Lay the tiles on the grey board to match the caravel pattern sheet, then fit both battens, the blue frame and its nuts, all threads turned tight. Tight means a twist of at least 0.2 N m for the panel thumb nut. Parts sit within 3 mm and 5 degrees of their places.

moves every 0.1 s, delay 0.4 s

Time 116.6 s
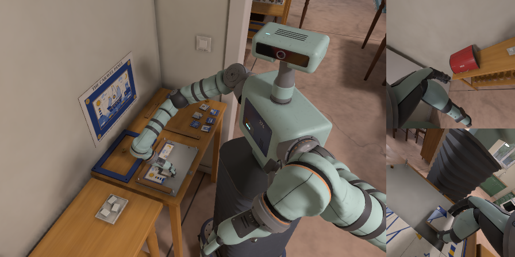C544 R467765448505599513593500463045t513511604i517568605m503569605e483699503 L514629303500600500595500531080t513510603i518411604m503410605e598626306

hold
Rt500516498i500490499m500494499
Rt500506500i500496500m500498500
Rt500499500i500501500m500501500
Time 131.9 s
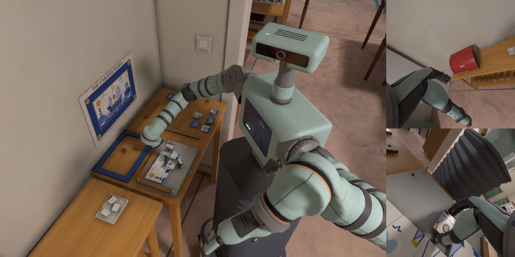C544 R473767463498600501594502465059t513505605i517577605m503575605e495703521 L514629303500600500595500531080t513510603i518411604m503410605e598625306

R488498505m500503500
R488499505i500508500
R491499504
R495499503500500501500
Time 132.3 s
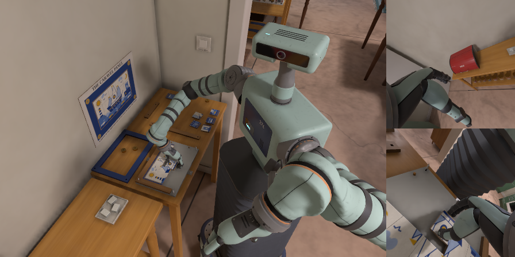C544 R473765463481598507592520465036t513519604i517565605m503570605e496702524 L514629303500600500595500531080t513510603i518411604m503410605e598625306

hold
hold
hold
R503499500t500497500i500501501m500502501
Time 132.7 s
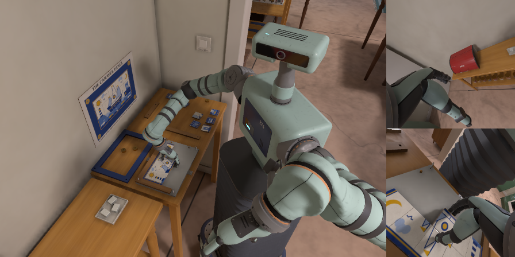C544 R468765464481598508592521465054t513507605i518573605m503573605e494701524 L514629303500600500595500531080t513510603i518411604m503410605e598625307

R504498499499500499500i501502501
R503490500497500494500m500502500
R501481502496500489500i500501500
R501480505496500489500
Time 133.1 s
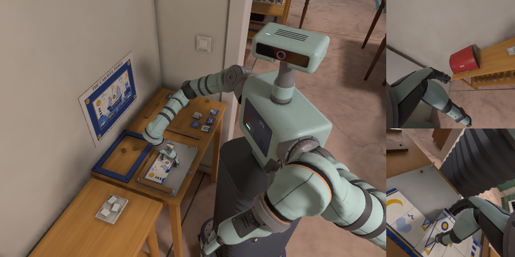C544 R468765465480598508591521465055t513506605i517574605m503574605e494701524 L514629303500600500595500531080t513510603i518411604m503410605e598625306

R504484512496501490500
R510489529497501493500
R517494545498502497500
R521497554499502499500
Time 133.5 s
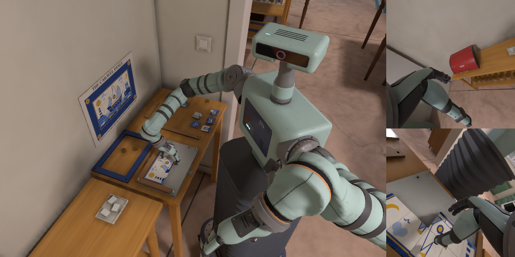C544 R469760465491599504593510465060t513503605i518576606m503576605e493699524 L514629303500600500595500531080t513510603i518411604m503410605e598625307

R523499558500502499500
R523500558500502499500
R522499557500502499500e533478530
R522499557501503499500
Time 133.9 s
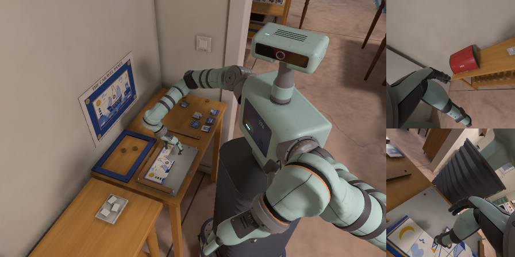C544 R475756479499600500593501462060t513503605i518576606m503576605e498693534 L514629303500600500595500531080t513510603i518411604m503410605e598626306

R522499557501502500500
R522499558501502500500
R523499558500502500500
R523499557500502500500
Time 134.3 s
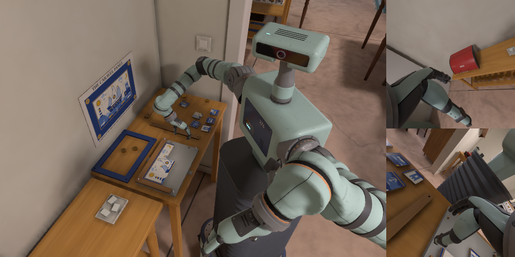C544 R485756504499600499591500459060t513503605i518576606m503576605e512683549 L514629304500600500595500531080t513510603i518411604m503410605e598625307

R523499557501502500500
R522500557501502499500
R521501553501502499500
R516503540501502500500
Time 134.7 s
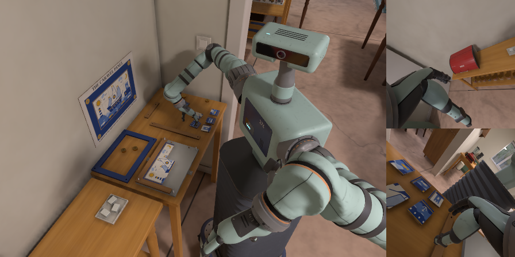C544 R495757529499600499590501456060t513503605i518576606m503576605e524670558 L514629304500600500595500531080t513510603i518411604m503410605e598625307

R510505524
R505508510
R501510503
R500506500
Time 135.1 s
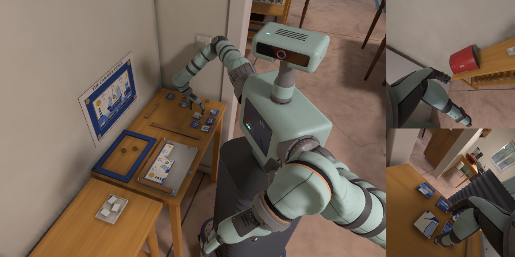C544 R504757553499600500588500453060t513503605i518576606m503576605e531662560 L514629304500600500595500531080t513510603i518411604m503410605e598625306

R500501499
hold
hold
hold
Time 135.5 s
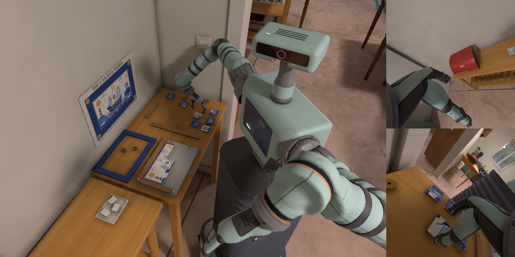C544 R506761558499600500588500452060t513503605i518576606m503576605e533665561 L514629304500600500595500531080t513510603i518411604m503410605e598625307

hold
R500505498
R500512498500500499500
R500514499
R501513499
R501510499
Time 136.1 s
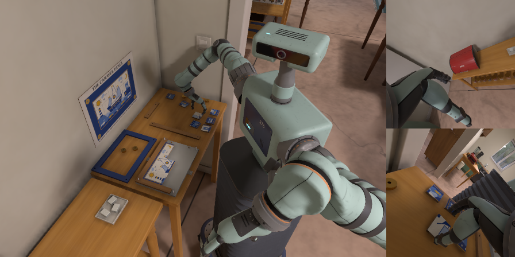C544 R506762558499600500588501452060t513503605i518576606m503576605e533666561 L514629304500600500595500531080t513510603i518411604m503410605e598625307

R500507499
R501503500
hold
Rt500501500i500501500m500499500
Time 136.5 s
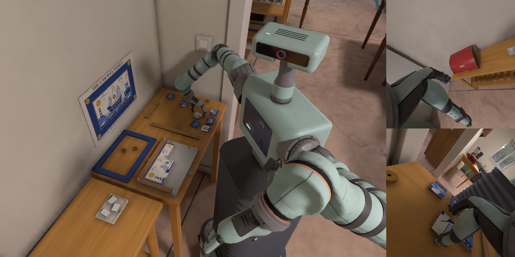C544 R506768557501600500588500452060t513503605i518576606m503576605e533673560 L514629304500600500595500531080t513510603i518411604m503410605e598625307

Rt500507500i500497500m500497500
Rt500501499i500500499
Rt500503499i500498499m500495500
Rt500504500i500497500m500495500
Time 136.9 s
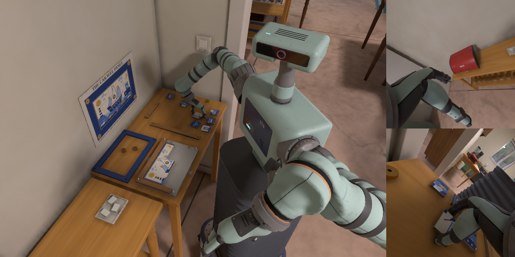C544 R506770557500600500588500452060t513503605i518576606m503576605e533675559 L514629304500600500595500531080t513510603i518411604m503410605e598625307

Rt500506500i500494500m500495500
Rt500505500i500494500m500495500
Rt499500500i500495500m500500501
Rt500504500i500498500m500499500
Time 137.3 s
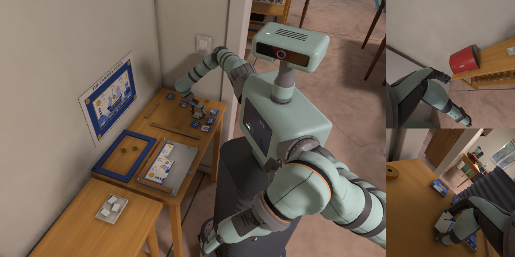C544 R506770557500600500588500452053t513507604i518574605m503572605e533675559 L514629304500600500595500531080t513510603i518411604m503410605e598625307

Rt500512499i500494500m500497499
Rt501521497i500490499m500494499
Rt502522496i500487498m500493498
R500497500i500486498m500491498
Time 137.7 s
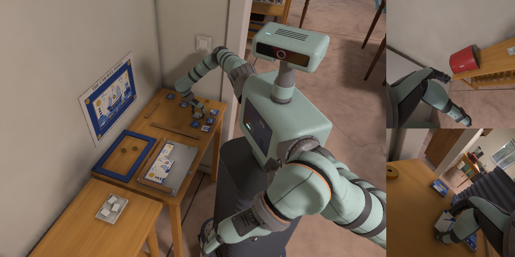C544 R506770557500600500588500452048t513509604i518569605m503569606e533675559 L514629304500600500595500531080t513510603i518411604m503410605e598625307

R500485500
R500473499t501521496
R499470494
R497473487
R492482473499499500500
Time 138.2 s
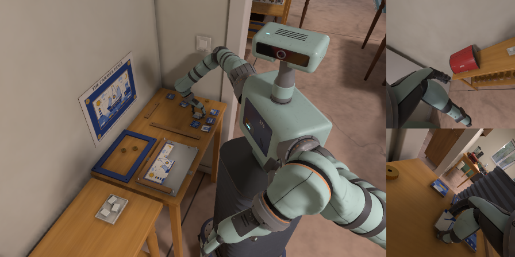C544 R506770557500600500588500452045t513511604i518568605m503569605e533675559 L514629304500600500595500531080t513510603i518411604m503410605e598625307

R487491458
R483496448499498500500
R481498443499497500500
R481498442
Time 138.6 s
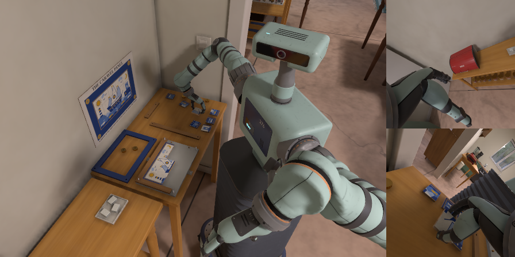C544 R505759554500600501588501452045t513511604i518568605m503569605e532663561 L514629304500600500595500531080t513510603i518411604m503410605e598625307

R482498441500498500500
R482498441500498500500
R481498441499498500500
R481499441499497500500
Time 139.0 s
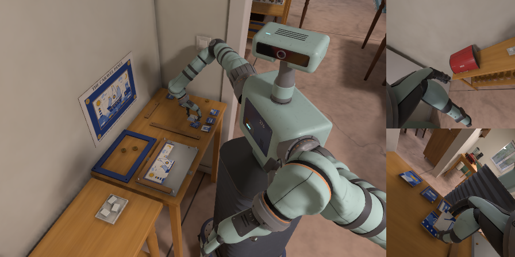C544 R497757533500600500590500455045t513511604i518568605m503569605e527667559 L514629304500600500595500531080t513510603i518411604m503410605e598625307

R482499442
R482499442499498501500
R483499445499498501500
R488501460
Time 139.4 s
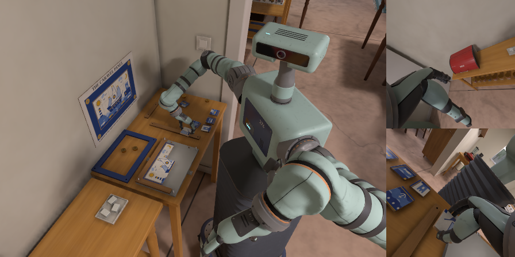C544 R489756507500600501591500458045t513511604i518568605m503569605e517680553 L514629304500600500595500531080t513510603i518411604m503410605e598625307

R493503476499499500500
R497505489
R500506498
R501503501
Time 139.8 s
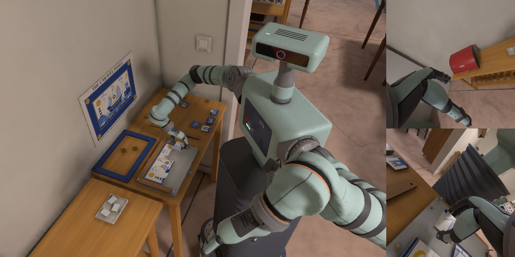C544 R480757482500600500592500462045t513511604i518568605m503569605e503692539 L514629303500600500595500531080t513510603i518411604m503410605e598625307

hold
hold
hold
R500505501
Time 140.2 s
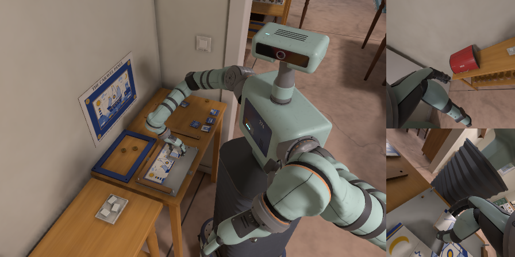C544 R478759475501600500593499463045t513511604i518568605m503569605e499695534 L514629303500600500595500531080t513510603i518411604m503410605e598625306

R500512502500499501500
R501514502
R501512501
R501508500
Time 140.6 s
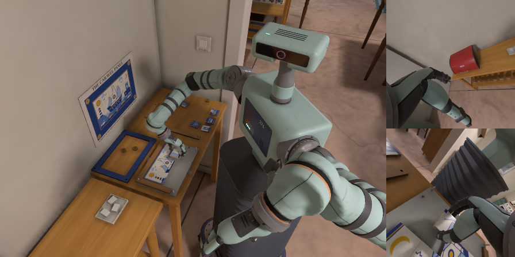C544 R478760475500600500593500463045t513511604i518568605m503569605e500696534 L514629303500600500595500531080t513510603i518411604m503410605e598625307

R500504500
R500501498
R499500497
R500500498
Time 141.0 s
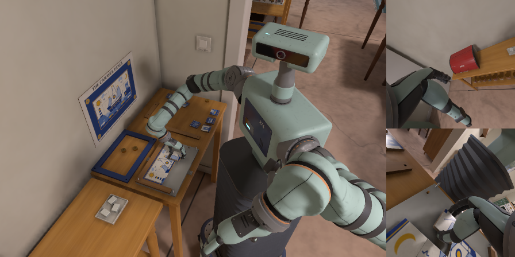C544 R478766475500600500593500464045t513511604i518568605m503569605e501699532 L514629303500600500595500531080t513510603i518411604m503410605e598625306

hold
Rt502521496i498486498
hold
R501500500500500500500t502516498i499490499m500494500
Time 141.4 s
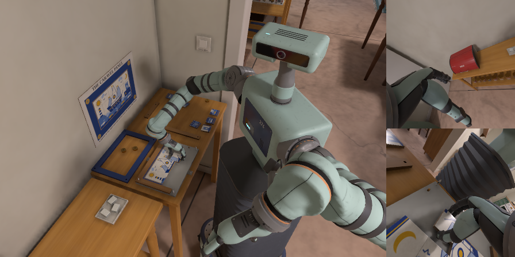C544 R478767475500600500593500463045t513511604i518568605m503569605e500700531 L514629303500600500595500531080t513510603i518411604m503410605e598625306

Rt500506500i501496500m500498500
Rt499500500i501500500m500501500
Rt499499500i501501500m500502500
Rt500499500i500502500m500502500
